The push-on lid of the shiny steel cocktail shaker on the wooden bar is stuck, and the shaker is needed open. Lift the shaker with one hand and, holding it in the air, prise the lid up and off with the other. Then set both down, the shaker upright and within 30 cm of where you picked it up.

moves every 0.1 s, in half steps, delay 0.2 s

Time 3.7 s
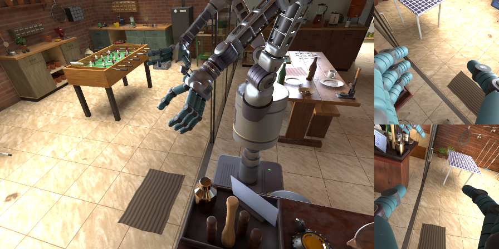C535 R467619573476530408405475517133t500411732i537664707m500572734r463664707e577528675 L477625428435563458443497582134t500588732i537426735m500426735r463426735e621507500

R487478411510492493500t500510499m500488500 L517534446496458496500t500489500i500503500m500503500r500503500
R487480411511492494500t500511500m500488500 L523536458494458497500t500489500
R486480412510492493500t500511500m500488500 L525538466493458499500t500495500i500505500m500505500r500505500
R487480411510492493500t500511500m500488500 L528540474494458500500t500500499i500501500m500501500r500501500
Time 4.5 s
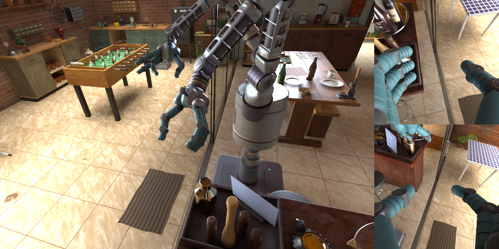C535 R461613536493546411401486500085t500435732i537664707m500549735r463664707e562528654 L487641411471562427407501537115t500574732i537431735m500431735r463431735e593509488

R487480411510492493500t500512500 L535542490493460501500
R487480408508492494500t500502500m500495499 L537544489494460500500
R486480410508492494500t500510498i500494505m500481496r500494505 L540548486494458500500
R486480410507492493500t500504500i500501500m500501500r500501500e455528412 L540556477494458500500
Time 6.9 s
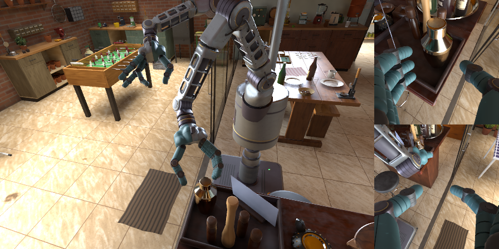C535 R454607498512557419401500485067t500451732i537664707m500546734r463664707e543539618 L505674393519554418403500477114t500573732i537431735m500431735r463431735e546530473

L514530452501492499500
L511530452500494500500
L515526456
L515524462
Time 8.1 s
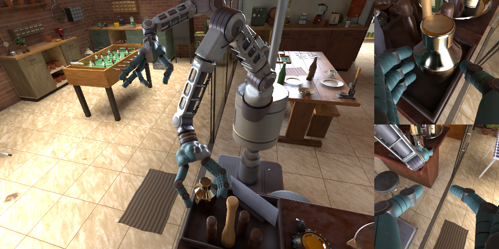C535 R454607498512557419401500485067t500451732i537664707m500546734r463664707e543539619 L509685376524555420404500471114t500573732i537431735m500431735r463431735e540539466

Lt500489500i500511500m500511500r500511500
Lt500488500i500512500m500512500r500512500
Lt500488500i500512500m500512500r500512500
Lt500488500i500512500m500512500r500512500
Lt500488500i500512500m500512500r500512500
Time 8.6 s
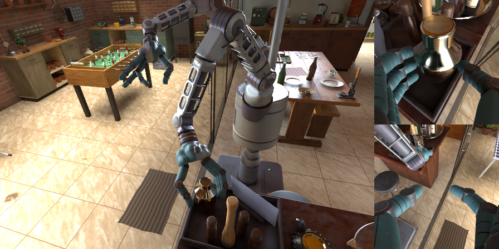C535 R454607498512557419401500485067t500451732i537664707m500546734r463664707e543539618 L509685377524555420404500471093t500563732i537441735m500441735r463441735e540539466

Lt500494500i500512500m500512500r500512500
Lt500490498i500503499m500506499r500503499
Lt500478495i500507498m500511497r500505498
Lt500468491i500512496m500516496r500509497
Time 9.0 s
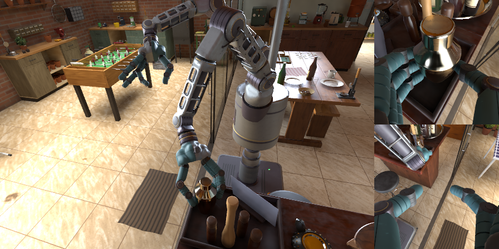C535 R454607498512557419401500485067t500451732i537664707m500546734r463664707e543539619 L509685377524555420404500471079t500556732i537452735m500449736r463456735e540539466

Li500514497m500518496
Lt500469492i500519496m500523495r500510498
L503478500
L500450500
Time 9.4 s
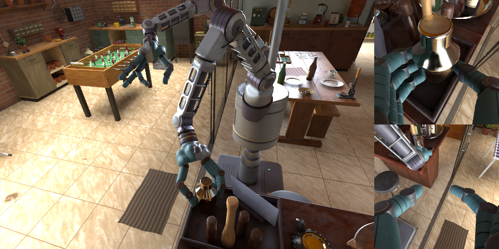C535 R454607498512557419401500485067t500451732i537664707m500546734r463664707e543539619 L509685377524555420404500471077t500552731i537451735m500447735r463459733e540539466

L500414500500502500500
L501390501500508500500
R516494493 L506382500500516500500
R534492472500498500500 L511386500499528501500
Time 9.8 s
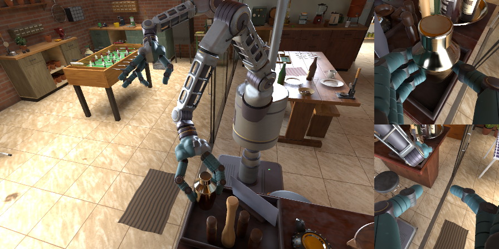C535 R454607498513557419401500485067t500451732i537664707m500546734r463664707e543539619 L509669376521555419403501475077t500552731i537451735m500448735r463459733e549531470

R555490448500494500500 L517400500500536500500
R571490429501492501500 L520414500500540500500
R579490421500494503500 L521428501500540500500
R579490418500494503500 L525438506499540501500
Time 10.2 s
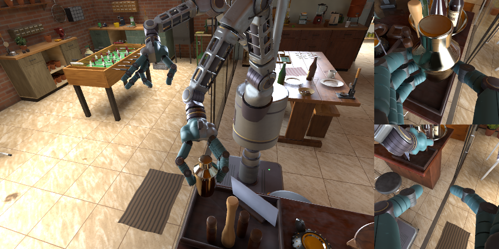C535 R463606489516557420402501481067t500451732i537664707m500546734r463664707e545537615 L510652376503555417400501497077t500552731i537451735m500448735r463459733e573516478

R579490421500492500500 L533448510499538501500
R576488423500492500500 L537458511500538500500
R576488423499492501500 L542466511500540500500
R576488423499492501500 L547474513501540501500
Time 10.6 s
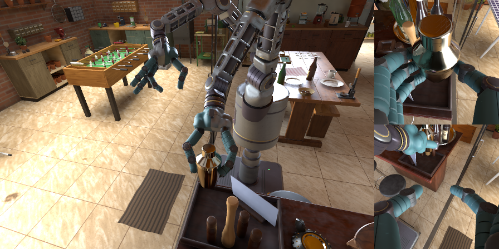C535 R479605472520558421403500476067t500451732i537664707m500546734r463664707e549534608 L515642377479555419403500526077t500552731i537451735m500448735r463459733e595509488

R575490428500494500500e515496453 L551482514501536501500e599498517
R569490431500494500500e515496453 L550488513500534500500e605510500
R566490433499494501500 L548494514500532500500e612520490
R564492436499494501500 L551494511501532499500
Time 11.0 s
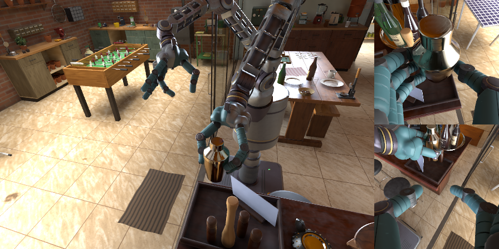C535 R493603457524558422404500471067t500451732i537664707m500546734r463664707e553532600 L522638380457555428414500551077t500552731i537451735m500448735r463459733e617508493

R562490440497494500500 L548494514501532499500
R562490440497494500500 L548492514500530500500
R559490440497494500500 L547494513501530501500
R559490440 L545494511503530500500
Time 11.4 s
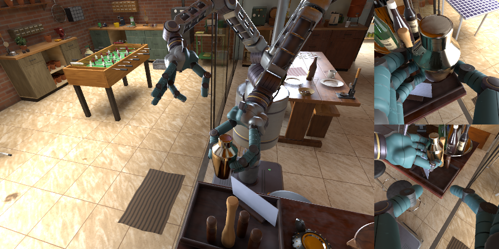C535 R507602442528558423406500466067t500451732i537664707m500546734r463664707e555533593 L532639383441555441430501571077t500552731i537451735m500448735r463459733e646517491

R558490442500496500500 L545494508501530499500
R559490443500494500500 L544494510500528500500
R559490440499494501500 L544492510500528500500
R565490435497494500500 L548494511500532500500e600606487
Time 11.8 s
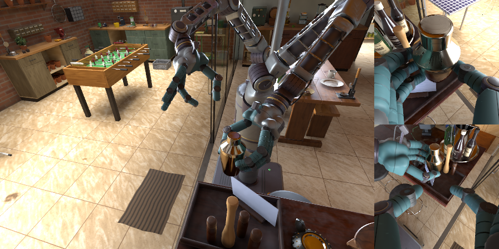C535 R517601431531558425407501463067t500451732i537664707m500546734r463664707e557534585 L540639385431556454445500583077t500552731i537451735m500448735r463459733e674535488

R575490425497494500500 L552492513500536500500e588606486
R578490422497494500500 L545492511501532501500e568594483
R576490424497494500500 L534492508501524501500e544570482
R561490439497494500500 L517494506e517536486
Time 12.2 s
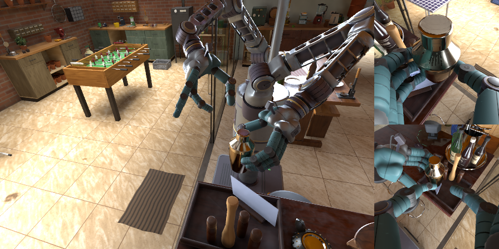C535 R533599414535558426409500458067t500451732i537664707m500546734r463664707e561536574 L550639389422556474468500595077t500552731i537451735m500448735r463459733e693556487

R542492457 L504492504500504500500e501510490
R520494483 Le494498492
R504494499497500500500
hold
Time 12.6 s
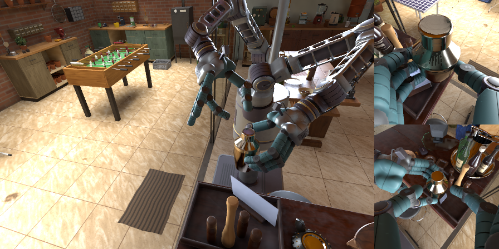C535 R541599406536558427411500455067t500451732i537664707m500546734r463664707e564538566 L551639389421556477472500596077t500552731i537451735m500448735r463459733e696561486

hold
hold
R503498503
hold
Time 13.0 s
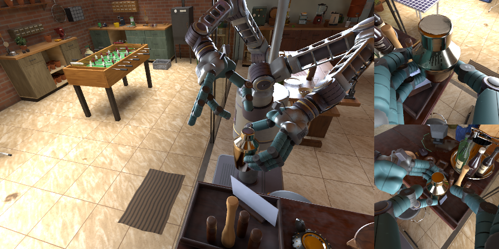C535 R540599406537557427411500455067t500451732i537664707m500546734r463664707e563538567 L551639389421556476471500596077t500552731i537451735m500448735r463459733e696560486

R501496504 L497494503
hold
hold
hold
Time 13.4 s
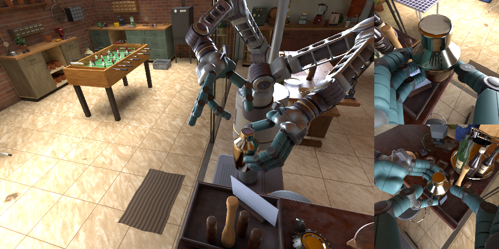C535 R541599406537557427411500455067t500451732i537664707m500546734r463664707e563538567 L550639389421556476471500596077t500552731i537451735m500448735r463459733e696560486

hold
R507512484
R513530465
R518544450 L501496501
R520544449
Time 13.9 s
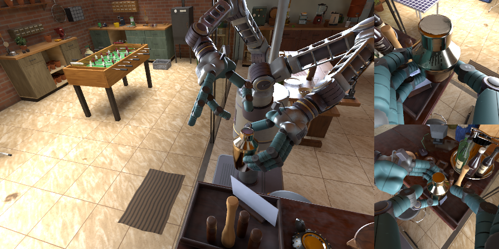C535 R541600404537557427411500455067t500451732i537664707m500546734r463664707e563541564 L550638389421556476471500596077t500552731i537451735m500448735r463459733e696560486

R520538458
R518532465
R517526472
R516522476 L501494504
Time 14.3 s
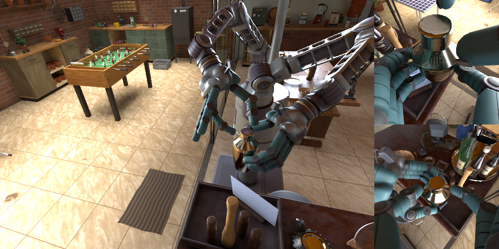C535 R544609394537558427411500455067t500451732i537664707m500546734r463664707e563547555 L550639388421556476471500596077t500552731i537451735m500448735r463459733e696560486

R510512487
hold
hold
hold
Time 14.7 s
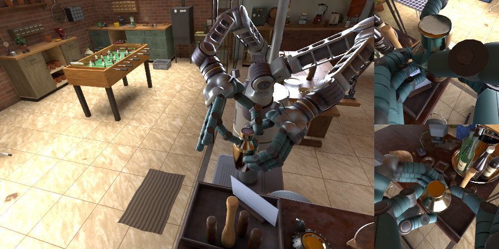C535 R547614389537558427411500455067t500451732i537664707m500546734r463664707e563549553 L550639389421556476471500596077t500552731i537451735m500448735r463459733e696560486

hold
R501496501t500503500m500498500
Rt500508500m500492500
Rt500512500m500488500
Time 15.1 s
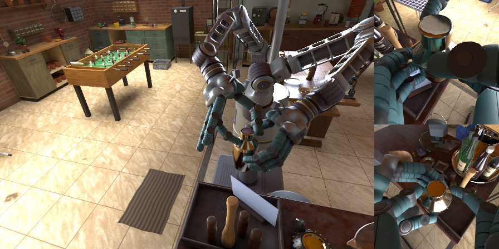C535 R547614389537557427411500455067t500451732i537664707m500546734r463664707e563549553 L550638389421556476471500596077t500552731i537451735m500448735r463459733e696560486

Rt500512500m500488500
Rt500512500m500488500
Rt500503499m500496499
Rt500511496i500496503m500483494r500496503
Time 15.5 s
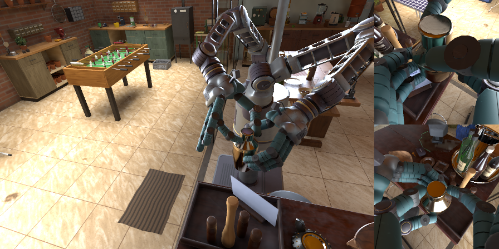C535 R547614389537557427411500455041t500463732i537664707m500533735r463664707e564549553 L550639389421556476471500596077t500552731i537451735m500448735r463459733e696560486

Rt500522492i500492507m500466486r500492507
Rt500529489i500490508m500457481r500490508
Ri500490508r500490508
Rt500530489i500490508m500457481r500490508
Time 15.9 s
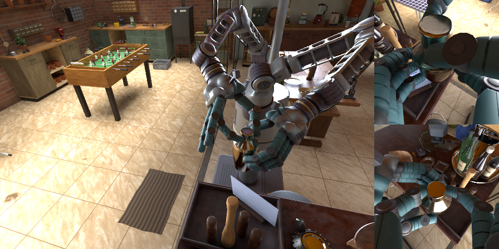C535 R547614389537557427411500455038t500465731i537657713m500531734r463657713e564549553 L550639389421556476471500596077t500552731i537451735m500448735r463459733e696560486

R500488503i500490507r500490507
R500480503i500489507r500489507
R500472503t500529489i500491506r500491506
R501468504i500490506r500490506
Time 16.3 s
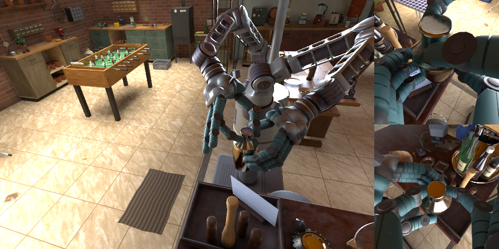C535 R547613389537558427411500455037t500465731i537643723m500531734r463643723e564549552 L550638389421556476471500596077t500552731i537451735m500448735r463459733e696560486

R500468506
R501476504
R497466500i500496502r500496502
R490456499
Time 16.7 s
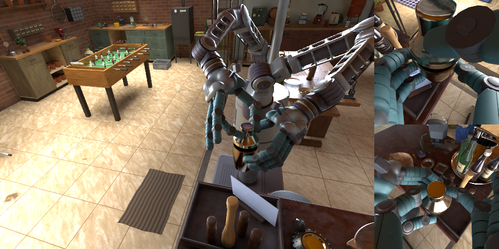C535 R547608389537557427411500455037t500466731i537634728m500531734r463634728e565548553 L550639389421556476471500596077t500552731i537451735m500448735r463459733e696560486

R477460497
R469470497i500497501r500497501
R473484499
Ri500497501r500497501
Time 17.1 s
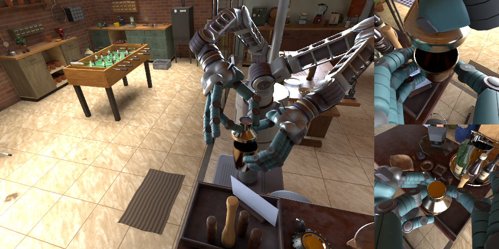C535 R542600388537558427411500455037t500466731i537630730m500531734r463630730e565551550 L550639389421556476471500596077t500552731i537451735m500448735r463459733e696560486

Ri500496501r500496501
R504496504
Ri500497501r500497501
R487498504500504500500
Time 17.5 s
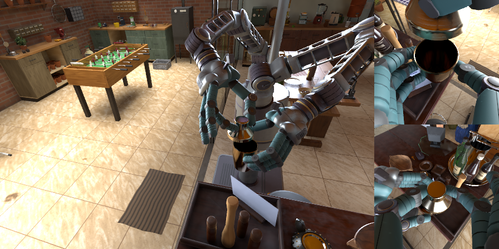C535 R541600388537557427411500455037t500466731i537625732m500531734r463625732e564553549 L550639389421556476471500596077t500552731i537451735m500448735r463459733e696560486

R462504504500510500500
R434512504500514500500
R411520504500518500500 Lt500470493m500524495
R404532506497520500500
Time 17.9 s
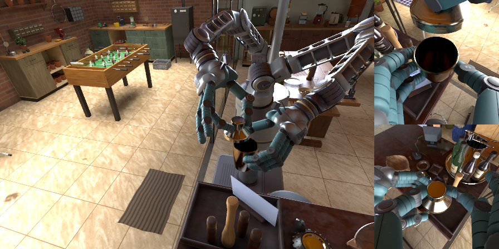C535 R532602388531558425408500462037t500466731i537624732m500531734r463624732e563553549 L550638389421556476471500596077t500552731i537451735m500448735r463459733e696560486

R410548506497522500500e480526494
R426568503499520501500e484524496
R446584500499516501500e484524493
R470598499499512501500e482522496
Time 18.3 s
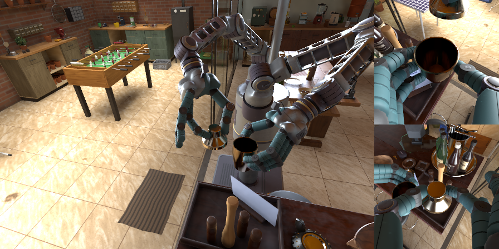C535 R515611388523557421404500472037t500466731i537624732m500531734r463624732e558559549 L550639389421556476471500596077t500553731i537451735m500448735r463459733e696560486

R489606500499510501500
R503606500
R508606500
R511606500501504501500
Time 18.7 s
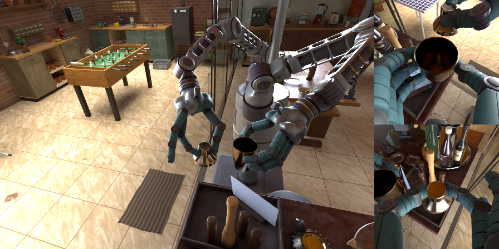C535 R511635387518557420402500478037t500466731i537624732m500531734r463624732e554562550 L550639389421556476471500596077t500553731i537451735m500448735r463459733e696560486

R513608499
R513606499
R513608499
R514606500
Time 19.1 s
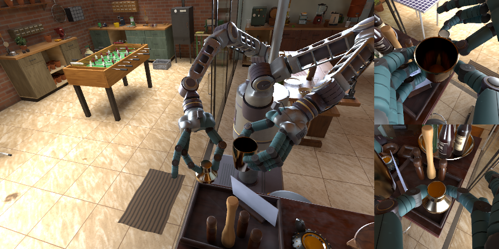C535 R512657386516557420402500480037t500466731i537624732m500531734r463624732e549570549 L550639389421556476471500596077t500553731i537451735m500448735r463459733e696560486

R514604500500502500500
R514596500
R513580501
R506556503
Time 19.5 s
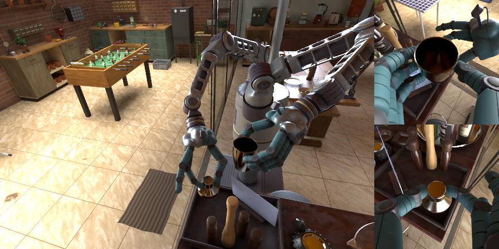C535 R514676385516557420402500480037t500466731i537624732m500531734r463624732e545581547 L550639389421556476471500596077t500553731i537451735m500448735r463459733e696560486

R501534504
R503520503
R503516503
R503512503
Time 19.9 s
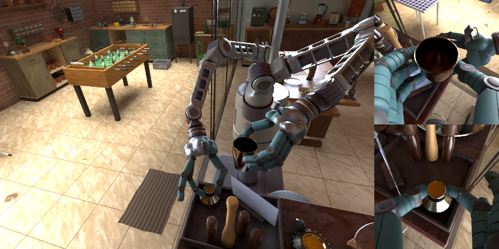C535 R514686385516557419402500481037t500466731i537624732m500531734r463624732e542587547 L550638389421556476471500596077t500553731i537451735m500448735r463459733e696560486

hold
hold
hold
hold
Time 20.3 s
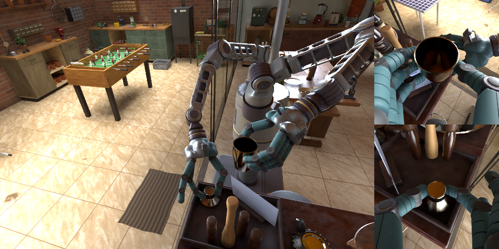C535 R515688385516557419402500481037t500466731i537624732m500531734r463624732e542589547 L550639389421556476471500596077t500553731i537451735m500448735r463459733e696560486

Rt500522492m500466487
Rt500508498m500488497
Rt500499500m500500501
Rt500499500m500501500
R503496503t500498500m500501499
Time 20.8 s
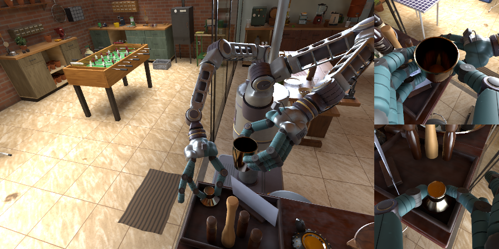C535 R515688385516557420402500481039t500465731i537624732m500532734r463624732e542588546 L550639389421556476471500596077t500553731i537451735m500448735r463459733e696560486

Rt500498500m500501499
Rt500494500i500507497m500505500r500507497
Rt500488500i500521489m500513500r500521489
Rt500484500i500522488m500516500r500522488
